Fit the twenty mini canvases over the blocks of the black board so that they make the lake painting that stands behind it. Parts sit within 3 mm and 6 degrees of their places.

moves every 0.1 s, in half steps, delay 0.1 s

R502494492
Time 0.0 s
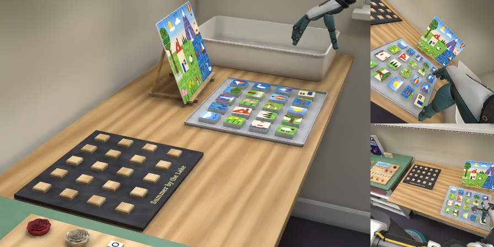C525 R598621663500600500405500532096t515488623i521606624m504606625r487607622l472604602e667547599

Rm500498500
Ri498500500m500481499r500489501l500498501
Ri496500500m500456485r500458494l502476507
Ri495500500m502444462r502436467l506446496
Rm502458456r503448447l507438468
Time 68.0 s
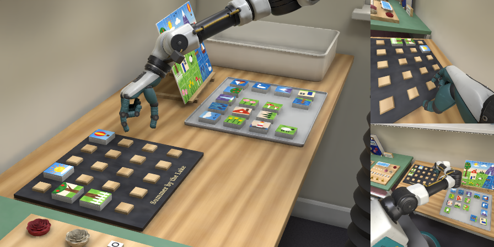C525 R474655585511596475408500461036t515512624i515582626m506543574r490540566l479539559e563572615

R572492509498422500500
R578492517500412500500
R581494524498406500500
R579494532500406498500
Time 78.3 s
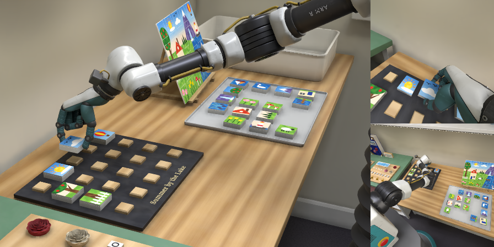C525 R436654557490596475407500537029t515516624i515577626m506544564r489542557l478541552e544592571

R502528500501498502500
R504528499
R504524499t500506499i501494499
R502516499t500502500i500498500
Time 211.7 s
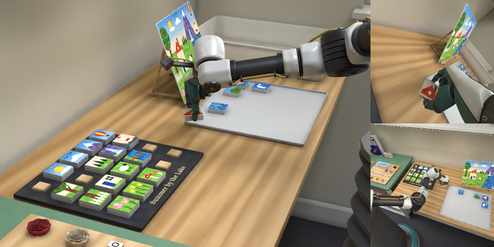C525 R504654604501600500477500597030t515516624i515577625m507544564r490542557l478541552e588594554

R392498393500456502500t500510499i501490499m500501500r500501500
R395498392500454502500t501511499m500501498r500501499l501501499
R399498391500454500500
R400496387500454500500r500500499
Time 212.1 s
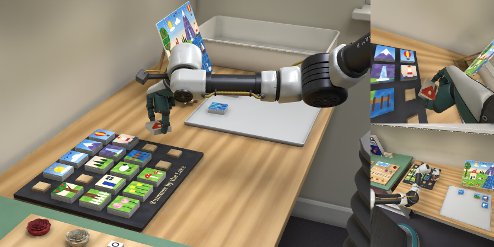C525 R482654582500600500448501585029t515517624i515577626m507545564r490543557l478541552e575605540

R402496388500456502500t500509499
R405496384500454502500t500508499i500491499
R407496383502454500500
R413498386502458500500i501492499
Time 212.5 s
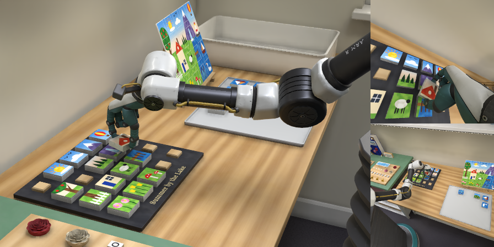C525 R462654559501600500424501565029t515517624i515577626m507545563r490543557l479542551e561609523

R421504394500460502500t500507499m500500501
R437508411500466502500i501493499r500500501l500499501
R456512434500476502500
R474510456500486500500t500508499i500492499
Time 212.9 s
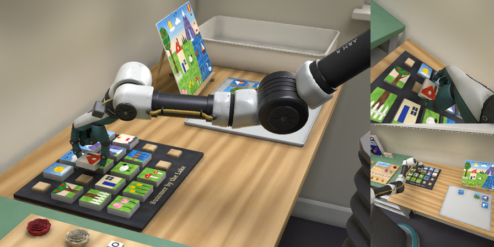C525 R447656539500600500410500543030t515516624i515577626m507545564r490543557l478541552e548606509

R489504479500492500500t501509499i501490499r500500499
R496498491t501510499m500500499l500501499
hold
hold
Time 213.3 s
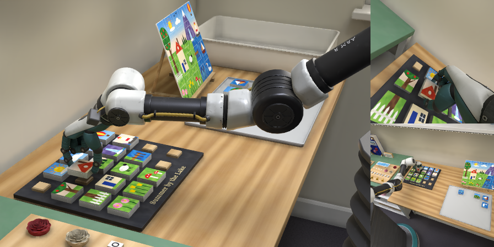C525 R444657535500600500407500538030t515516624i515577626m507545564r490543557l478541552e545603505

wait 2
Rt500508499i500491499
R503496503i500492499
R505498503
Rm500500501l501500501
Rt501507499i501493499r500500501
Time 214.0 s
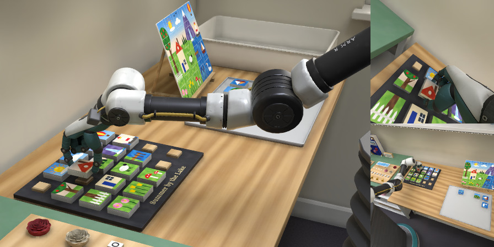C525 R444657535500600500408500538030t515516624i515577626m507545563r490543557l478542551e545603505

Rl501499501
Rm500499501
Rt500509499i501491499
Rt500510499i501490499m500500499r499500499
Rl500501499
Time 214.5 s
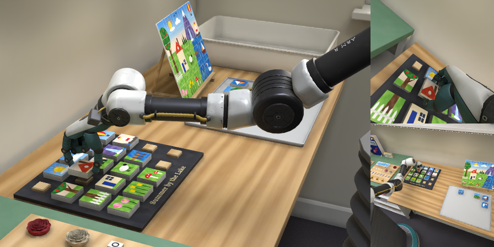C525 R445658535500600500408500538029t515516624i515577625m507544565r490543558l479541552e545604505

hold
hold
R503504497i501491499r500501499
R503514497t501509499
R503522497
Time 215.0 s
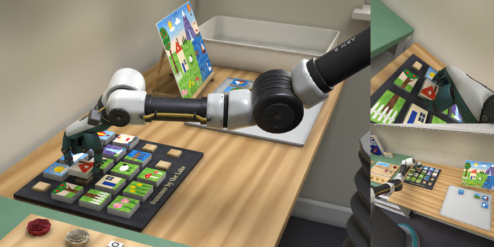C525 R445658535500600500408500538029t515516624i515577626m507545563r490543557l478542551e545604505

R502522499t500506499i500494499
R502516499t500502500i500498500
R502508499t500499500i500501500
Rt500497500i500503500
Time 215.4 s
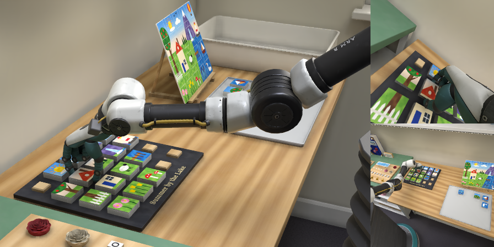C525 R445663535500600500408500538030t515516624i515577625m507545563r490543556l478542551e544603504

hold
hold
Rm500499502r500499502l500499501
Rm500499504r500498504l500500502
R502490499m500499505l500500503
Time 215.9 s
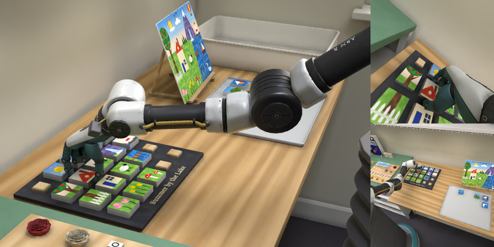C525 R445664535500600500408500538034t515513624i515580626m507545564r490543556l478542551e544603504

R502480499l500500501
R502470499m500500503r500500502l500500502
R502462499m500500504r500500502l501498503
R509458504500496502500t500499500i500502500m500500504r500500503
